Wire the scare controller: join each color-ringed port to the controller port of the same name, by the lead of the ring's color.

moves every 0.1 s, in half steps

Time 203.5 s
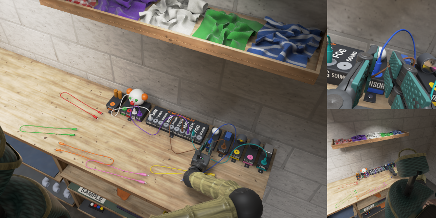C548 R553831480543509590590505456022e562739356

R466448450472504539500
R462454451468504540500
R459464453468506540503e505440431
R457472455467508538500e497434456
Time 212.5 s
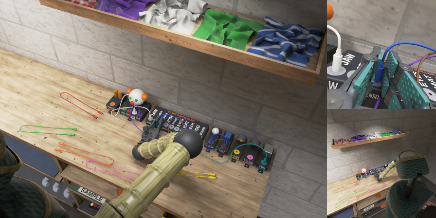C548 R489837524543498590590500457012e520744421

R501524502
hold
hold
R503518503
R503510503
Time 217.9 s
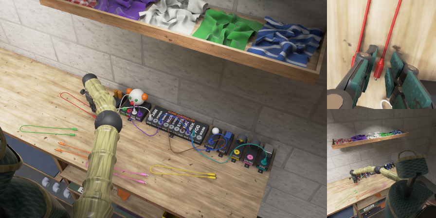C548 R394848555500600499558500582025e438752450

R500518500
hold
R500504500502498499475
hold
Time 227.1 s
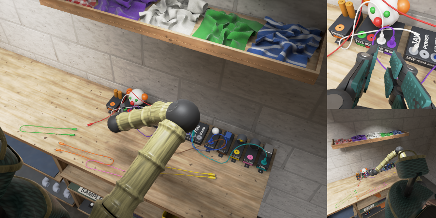C548 R444816514510570571593518469023e510696417

R400496523463504518500
R401500525463508515500e413484546
R398504527463510515500
R400510526463512515500
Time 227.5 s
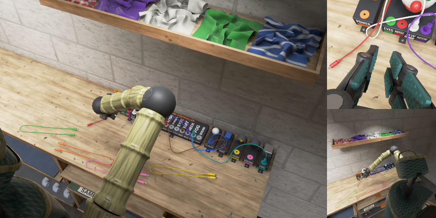C548 R422816520503588548589519460023e490692428

R400512526465516514500
R398518524466520512500
R399522526468526511500
R405528526468532508500
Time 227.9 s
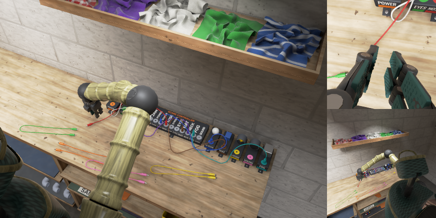C548 R400820525500597523580514442023e475704439

R414534524471538506500
R430538519477542503500e426574535
R453538513484540503500e449566524
R475532508490532503500
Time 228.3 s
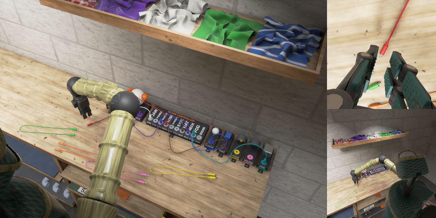C548 R384828530501600504559503419023e458720447

R491522505494520502500
R496510501496512501500
R499504498
hold
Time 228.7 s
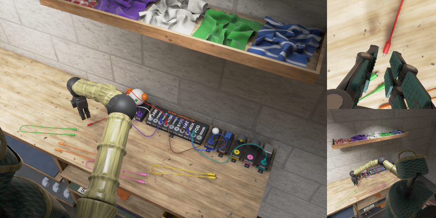C548 R382831530500600500550500413023e455724448

hold
hold
R500500500
hold
R506508501
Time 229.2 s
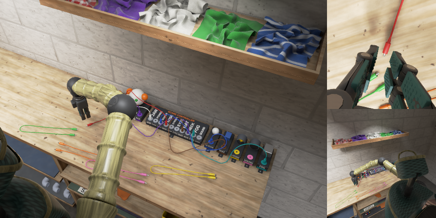C548 R383831530500600500550500414023e456724448

R511518501
R524536504501502502500
R534552506501504502500
R531562506
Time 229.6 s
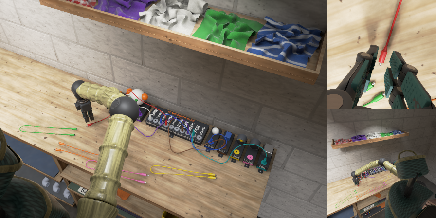C548 R388838531500600500549501413023e458729448

R520564502
R508550501
R502532499
R499514498
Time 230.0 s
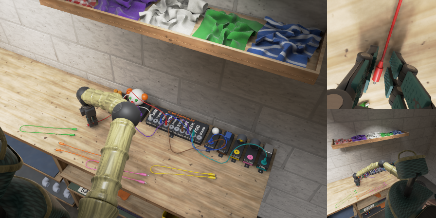C548 R390849531500600500549500413023e458736449

hold
hold
R500500500502500499478
hold
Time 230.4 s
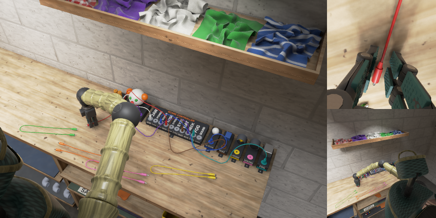C548 R390850531500600501549501413023e458736449

hold
hold
hold
hold
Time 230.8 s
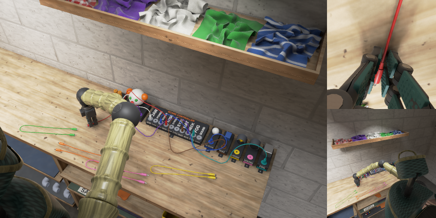C548 R390850531500600501549501413012e458736449

hold
hold
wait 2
R498488501
R500474500
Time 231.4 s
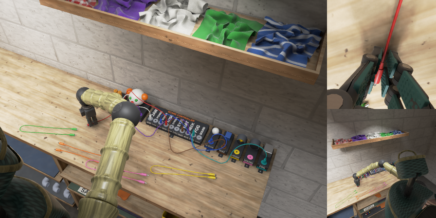C548 R390848531500600501549501413012e458735449

R502448499503494497500
R502428499507484496500
R506414498514472491500
R515412496521462488500
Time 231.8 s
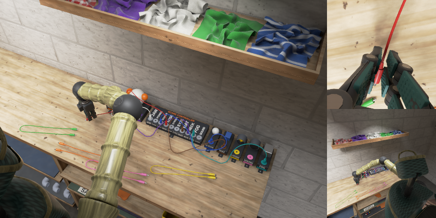C548 R391833531504599510562505422012e461723447

R524416498525458487500
R532424497528458487500
R541434500530460486500
R545442501530460486500
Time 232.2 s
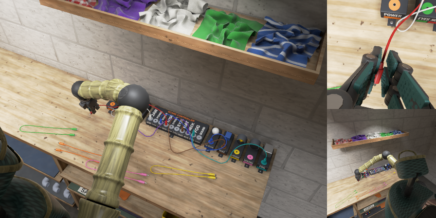C548 R399817531507594534584513447012e469704440

R549448503531462485500
R555456504536466484500
R559464506537470482500
R562470506539474481500
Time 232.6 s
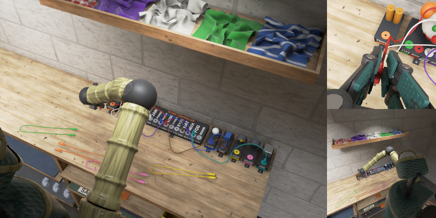C548 R414807532507578563597511476012e478688431

R562480509540480483500
R560488510541484484500
R563496513543492483500
R564502517548502483500
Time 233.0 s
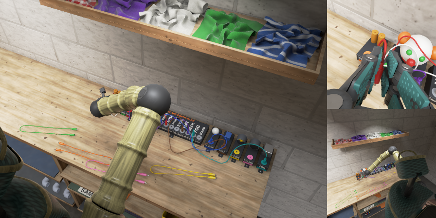C548 R426806534509557582599505486012e488692428

R558510520551510484500
R551516520550516485500
R543524521547522485500e484582537
R538528521544528484500
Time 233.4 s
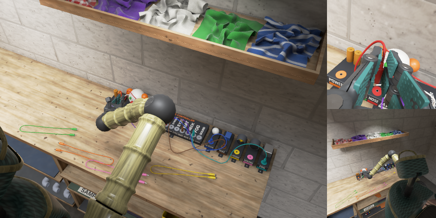C548 R436809539524524594597501475012e492709433

R529540523541530484500
R523554525536530484500
R518564522524522488500
R511570520512512495500
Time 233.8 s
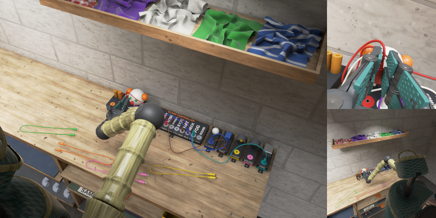C548 R441821544541500591591500459012e482729442

R507558515e479556512
R505540509e484534508
R502520506
hold
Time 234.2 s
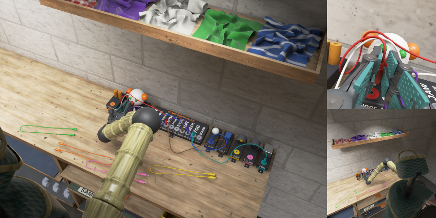C548 R442829546542500591591500458012e479738443

R502500499
hold
hold
hold
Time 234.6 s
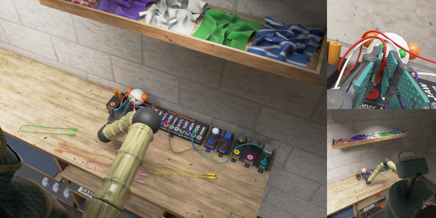C548 R442829546542500591591500458012e479738443

R501508504
R501516507
R502524509
R504528507
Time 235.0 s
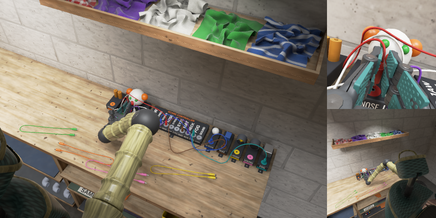C548 R442833547543499590590500457012e478742444

R504530507
R505522506
R504514505
hold
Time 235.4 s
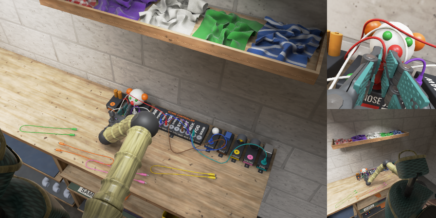C548 R442835547543498590590500457012e477744444

hold
R504514505
R504520505
R504526505
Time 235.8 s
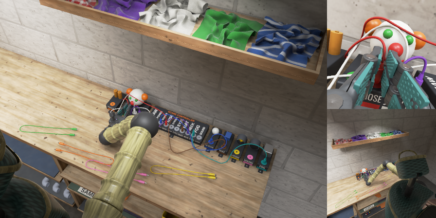C548 R442836547543498590590500457012e477745444

R504528505
hold
hold
hold
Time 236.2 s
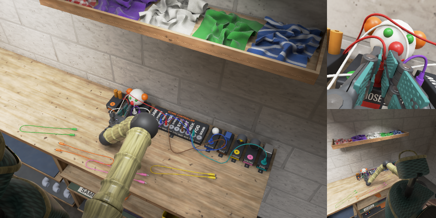C548 R442837547543497590590500457012e477747444

R504516505
R504510505
R503502503
R503496503
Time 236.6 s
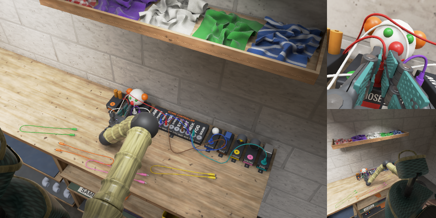C548 R442837547543497590590500457012e477746444

hold
hold
R503496503496498501510
hold
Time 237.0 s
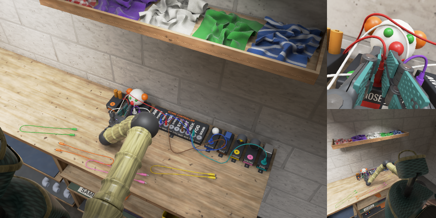C548 R442837547542498591591500458019e477746444

hold
R504496505
R500496500
R495494491
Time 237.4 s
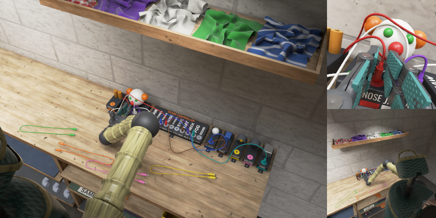C548 R442836547542499591591500458021e477745444

R486490473496498498500e503478500
R476484452491496495500
R471476452481492490500
R472468463468488483500
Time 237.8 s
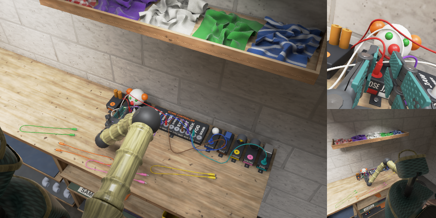C548 R437832538538507592592490463022e479737443

R471462472459486479500e495396491
R467464476458484478500
R460468476457482479500
R455468477457482479500
